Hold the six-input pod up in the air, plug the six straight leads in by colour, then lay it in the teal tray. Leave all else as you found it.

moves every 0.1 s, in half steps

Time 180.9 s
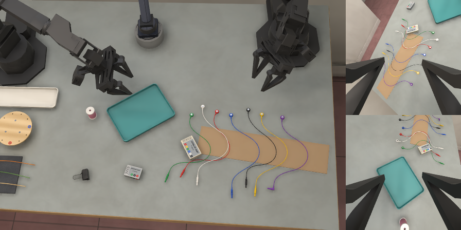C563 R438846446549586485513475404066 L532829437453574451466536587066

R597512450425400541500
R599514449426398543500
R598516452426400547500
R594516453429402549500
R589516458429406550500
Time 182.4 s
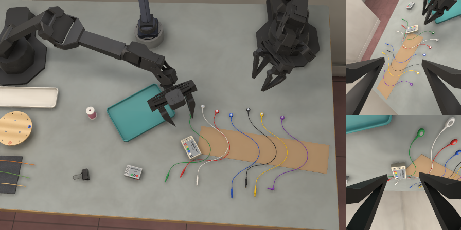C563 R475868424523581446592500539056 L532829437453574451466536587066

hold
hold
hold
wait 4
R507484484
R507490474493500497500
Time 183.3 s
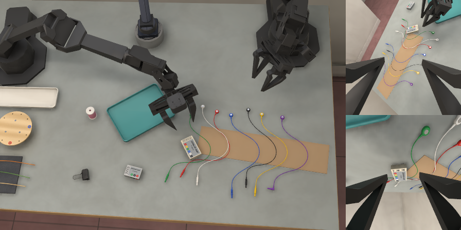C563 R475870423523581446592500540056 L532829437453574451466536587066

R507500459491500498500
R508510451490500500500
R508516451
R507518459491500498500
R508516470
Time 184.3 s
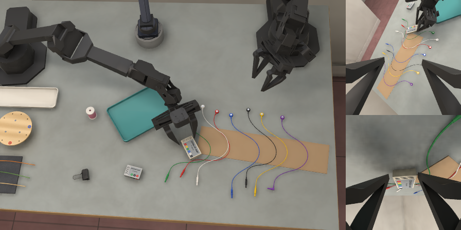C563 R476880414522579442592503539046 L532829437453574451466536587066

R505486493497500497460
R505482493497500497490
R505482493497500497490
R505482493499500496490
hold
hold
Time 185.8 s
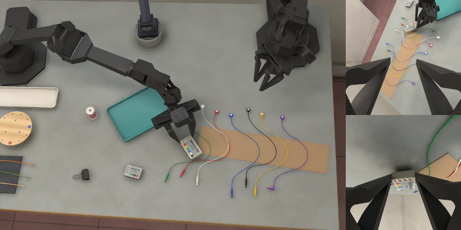C563 R476877414521579442592505540039 L532830435455575451471539587041

R507298496489494486500 L501508449482528467500
R502310502488488490500 L503516438480536457500
R500350508488476503500 L502526424476546448500
R499384515488468511500 L497532413473554441500
R500404516483458518500 L492536401472562437500
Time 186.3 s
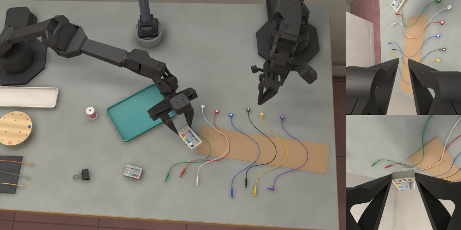C563 R475861415522578442585514551039 L533836424467582453511553584016

R500408516480450523500 L487538396471568433500
R497406515477440528500 L483542393472572430500
R497402515474432530500 L477546395472576430500
R493398516470424533500 L472552400475580432500
R488400519467418538500 L467556405475582434500
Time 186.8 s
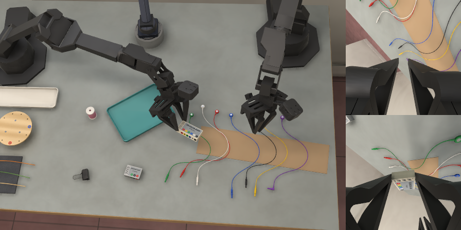C563 R473858417525578443547542578039 L530847405482586452572544553016

R484402522465416538500 L460556413478580437500
R481406525464414541500 L454556420479574441500
R479410525464414541500 L451554429481566449500
R477414526462414541500 L453554435482558457500
R475416528462414539500 L460556439486548466500
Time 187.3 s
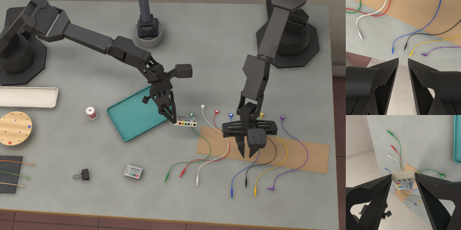C563 R469854422531578445478562575039 L522861392491586450599515509016

R474418528461414537500 L469556445489538476500
R470420531461416537500 L481546453493524485500
R466424532461420535500 L489532461492514492500
R467430534462426533500 L495514470
R468434532465432528500
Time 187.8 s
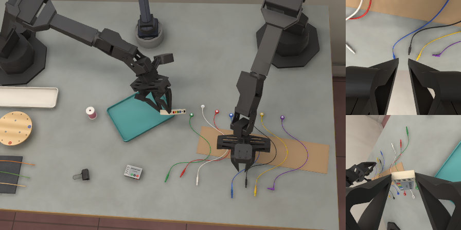C563 R463852427536577447429559538039 L520871387493586449600505495016

R472436529468440523500
R475438524473448518500
R478438519476456511500
R483442516481466506500
R488444513484476502500
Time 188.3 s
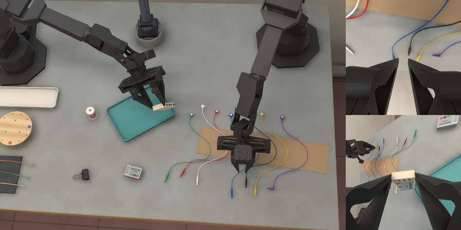C563 R458851431540576449411545499039 L520871386493586449600505494016

R493444508487484499500
R497446505
R499444504
R501444504
hold
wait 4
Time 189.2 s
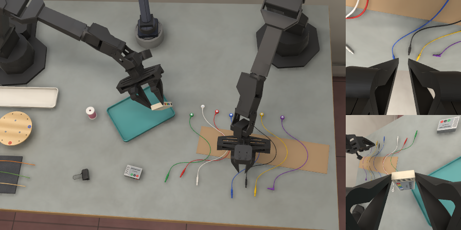C563 R457851432540576449410542494039 L520871386493586449600505494016

L500492484497498503500
L505504478
L511520475498498502500
L514530472498498500500
L514532472498498502500
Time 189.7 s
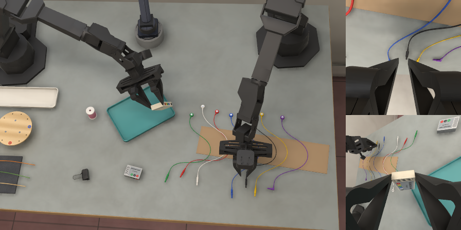C563 R457851432540576449410542494039 L522875385494586450600505495016

L510526473497496503500
L505516476
L502508479
hold
L498492484496500501484
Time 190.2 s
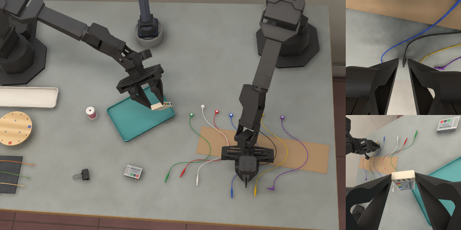C563 R457851432540576449410542493039 L523881383494587450600505497016

L498490484
hold
hold
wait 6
R504456499496496491500 L500466500494500501500
R506466499496498493500 L498440509494502501500
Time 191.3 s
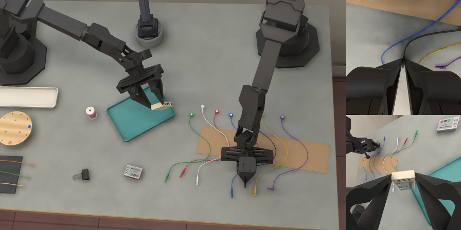C563 R457851432540576449410542493039 L523881382494586450600505497004

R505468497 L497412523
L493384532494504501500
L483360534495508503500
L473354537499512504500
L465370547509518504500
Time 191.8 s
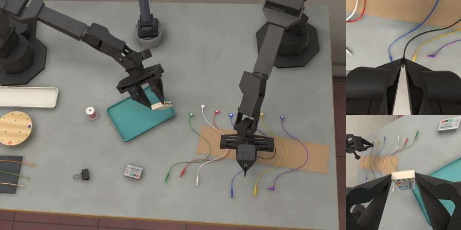C563 R457851432540576449410543492039 L522868389493588453600504493004

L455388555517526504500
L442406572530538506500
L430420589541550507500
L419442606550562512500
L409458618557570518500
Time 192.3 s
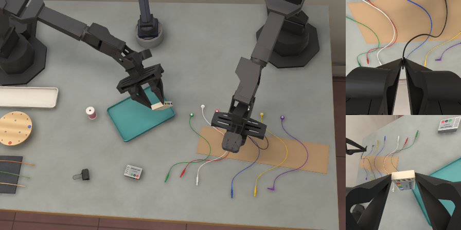C563 R457851432540576449410543492039 L513858404484597480595509469004

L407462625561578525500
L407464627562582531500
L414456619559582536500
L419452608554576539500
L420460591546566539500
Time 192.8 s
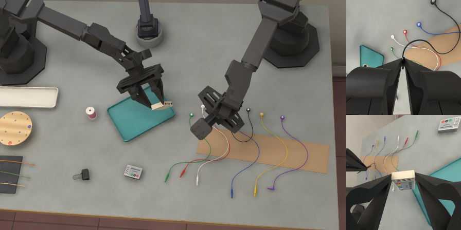C563 R457851432540576449410543492039 L497852428470589533562545436004

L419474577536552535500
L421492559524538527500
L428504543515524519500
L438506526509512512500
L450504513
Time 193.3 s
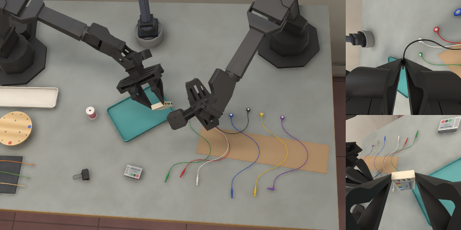C563 R457851432540576449410543492039 L483852440468576557537565434004

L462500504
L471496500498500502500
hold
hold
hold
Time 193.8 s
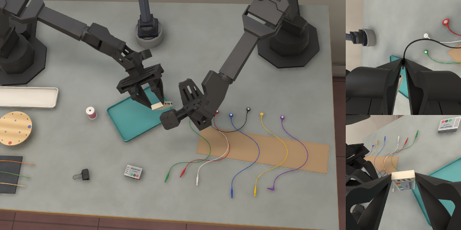C563 R457851432540576449410543492039 L479854441468575558536566435004

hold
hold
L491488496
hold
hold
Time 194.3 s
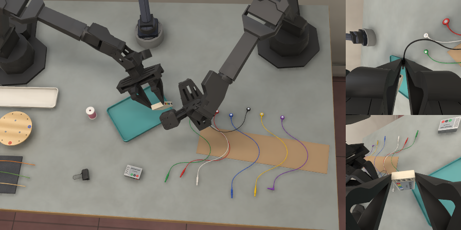C563 R457851432540576449410543492039 L479854441468575558536566435004

hold
hold
hold
hold
hold
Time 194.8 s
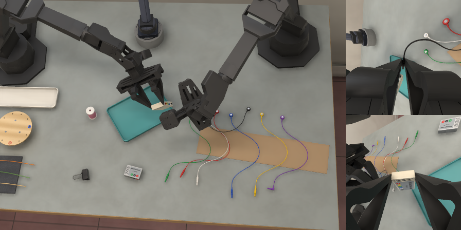C563 R457851432540576449410543492039 L479854441468575558536566434004

hold
hold
hold
hold
hold
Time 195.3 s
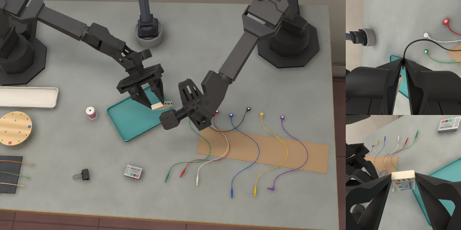C563 R457851432540576449410543492039 L479854441468575558536566434004

hold
hold
L485488497
L479486498498500502500
L471486498500500502500
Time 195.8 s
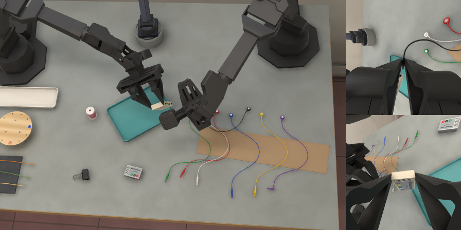C563 R457851432540576449410543492039 L478854441468575558536566434004

L469486499
L471488498
L475490497
hold
L487488499
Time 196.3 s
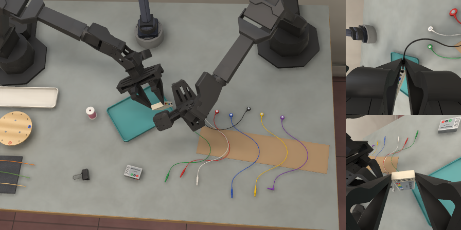C563 R457851432540576449410543492039 L474854441469575559537567435004

hold
hold
hold
hold
hold
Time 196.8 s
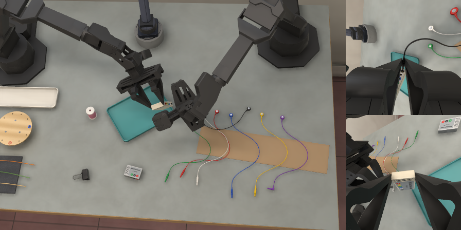C563 R457851432540576449410543492039 L474854441469575559537567435004

hold
hold
L487490499
L482494500
L479498498
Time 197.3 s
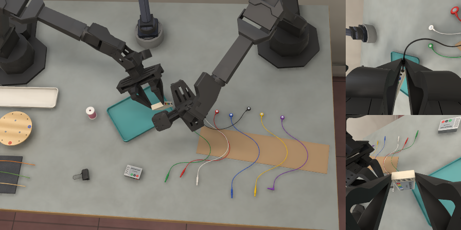C563 R457851432540576449410543492039 L474854441469574559537567435004

L479498498
L481496498
L481492498
L483490496
L483490496
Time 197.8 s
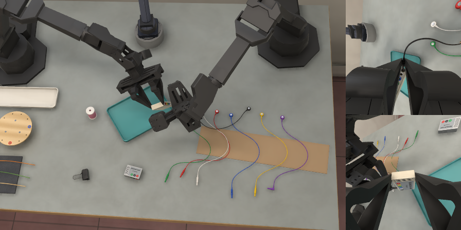C563 R457851432540576449410543492039 L472856441469574559537567435004

L485490495
L485490495
hold
hold
hold
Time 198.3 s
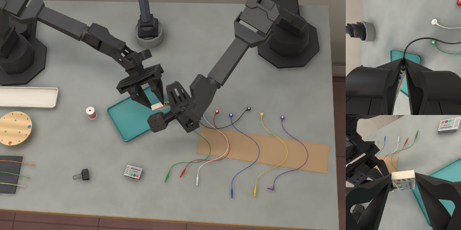C563 R457851432540576449410542492039 L471856441469574559537567435004

R504470499
hold
hold
R504470499499500494500
hold
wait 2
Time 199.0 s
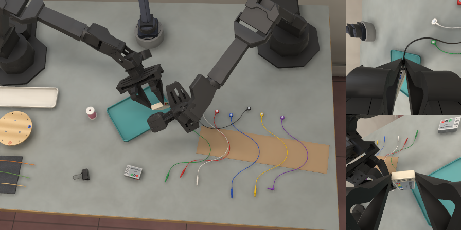C563 R457851432540576450410542493039 L470856441469574559537567435004

L493486495
L494486493
L494486491
L494488491
L494488491498500502500
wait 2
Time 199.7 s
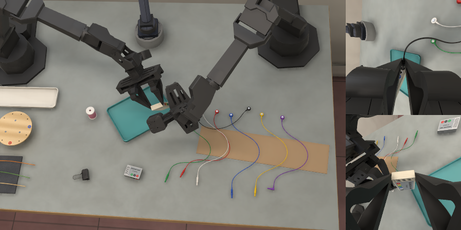C563 R456851431540577449410542493039 L470856440469574560537567435004

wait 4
R509466502 L493488495
R509464504 L489490494
R513462505498498490500 L487490495499498504500
R516460509497498488500 L483490498
R519456510497498486500 L480490500
R521452514498498484500 L476490503
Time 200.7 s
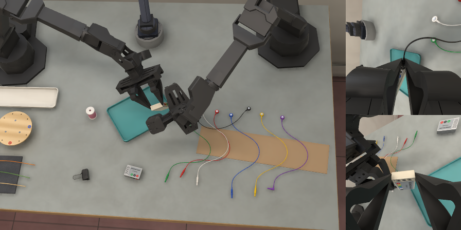C563 R456851431539577449409542493039 L469857440469574560537567436004

R524450517 L474488504497500507500
R527448519500498482500 L472488504
R527446519 L472488504498500509500
hold
R521452514498498484500 L482482502495500507500
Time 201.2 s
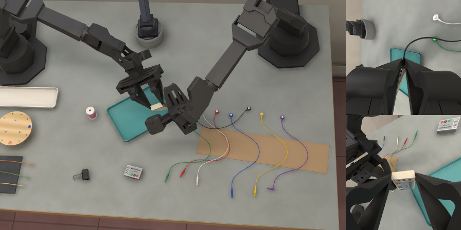C563 R456851432540577450410542493039 L468857440469574560537568436004

R513458505497498488500 L494476499493502506500
R509464502496500491500 L502466498491502506500
R506468499496500493500 L506456499489502506500
R503468497 L508454498489502506500
R503470495497500495500 L508454498
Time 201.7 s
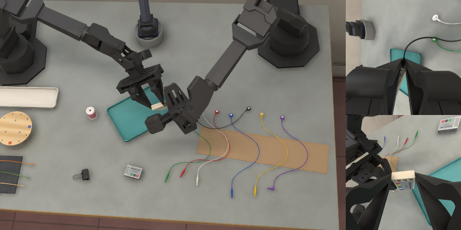C563 R457851432540576449410543493039 L469857440469574560537567435004

hold
R501472496 L506456499
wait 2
R501470496 L503456497491500506511
L503454495
L500448492490500508500
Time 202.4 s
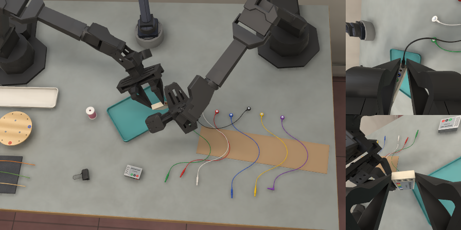C563 R457851432540576450410543493039 L469857440470575559537566435014

L497444486490498508500
L500448480493498506500
L504448471495498503500
L511428467490494500500
L518412463483488498500
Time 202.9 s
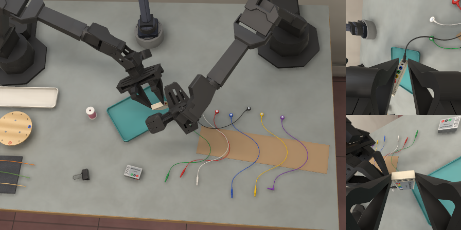C563 R457851432540576450410542493039 L470852437469575558537566434015

L526426459477476487500
L530444452469462478500
L532466442459446470500
L533488429449434466500
L543502415441424464500
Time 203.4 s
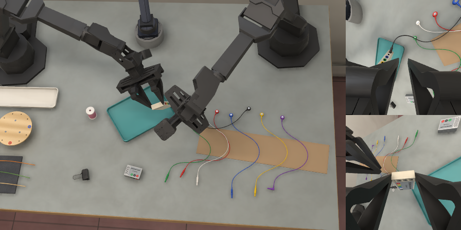C563 R457851432540576450410542493039 L476850428473589537566545440015

L547506406435420467500
L548502395431422474500
L546502392428426481500
L538516393431434486500
L531530399436444490500
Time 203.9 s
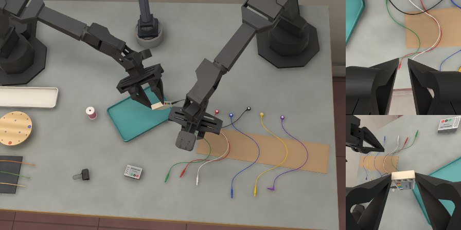C563 R457851432540576450410542493039 L485859408489599487597508476015

L517532412444456496500
L508536425451468501500
L502550434462478504500
L499554441470486505500
L495540448479494505500
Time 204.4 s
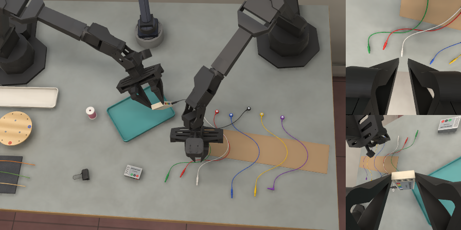C563 R457851432540576449410543493039 L488868393496590456600504499015

L490522457485498505500
L493504469
hold
hold
hold
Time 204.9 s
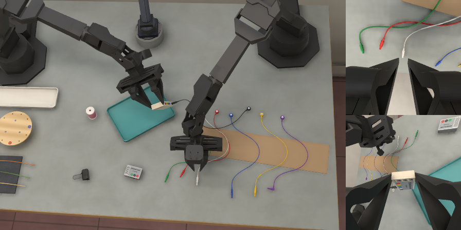C563 R457851432540576449410543493039 L487873389496588452600505499015

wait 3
L494490483495502503500
L495500477492504502500
L493516469492506502500
L494526464492508502500
L493526467
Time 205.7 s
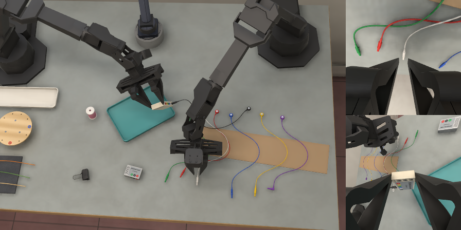C563 R457851432540576449410543493039 L487877387495587451600504497015

L494520473495502503500
L493508479
L492496483495498503484
L493488485
L495488487497500503500
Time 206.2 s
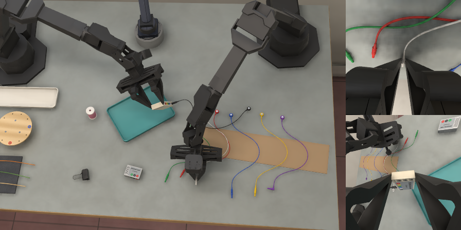C563 R457851432540576449410543493039 L486882385494587450600505497005

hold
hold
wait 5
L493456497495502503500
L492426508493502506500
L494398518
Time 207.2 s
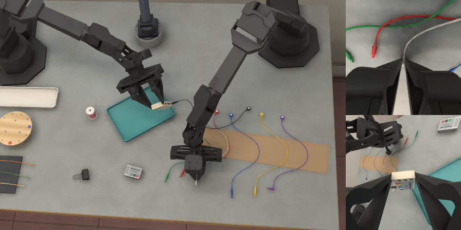C563 R457851432540576449410543493039 L486882385494587451600504496004

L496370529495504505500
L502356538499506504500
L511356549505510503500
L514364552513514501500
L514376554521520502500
